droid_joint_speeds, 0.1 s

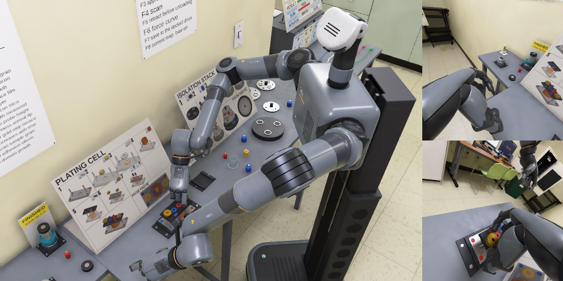R joints 60 43 -79 100 76 -40 -12, 530 23 64, 0 -1 -100, 21 98 -1, 22, tips 17 20 107, 26 73 109, 6 43 74, -13 40 67. L joints 108 64 -147 98 159 13 30, 637 309 129, 24 -59 -77, -86 -50 12, 23, tips 17 -19 108, 26 -73 109, 6 -44 75, -13 -41 67. Torso joints 754. Base. Camera 505 948 1167, -6 -74 -67, -100 8 0

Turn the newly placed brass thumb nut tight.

[0.06, -0.41, 0.39, -0.81, 1.35, -0.96, -2.44, 0.77, 0.000, 0.000, 0.000, 0.000, 0.000, 0.000, 0.000, 0.000, 0.000, 0.000, 0.000, 0.000, 0.00, 0.00, 0.00, 0.00, 0.00, 0.00, 0.00, 0.76, 0.000, 0.000, 0.000, 0.000, 0.000, 0.000, 0.000, 0.000, 0.000, 0.000, 0.000, 0.000, 0.000, 0.000, 0.000, 0.00]
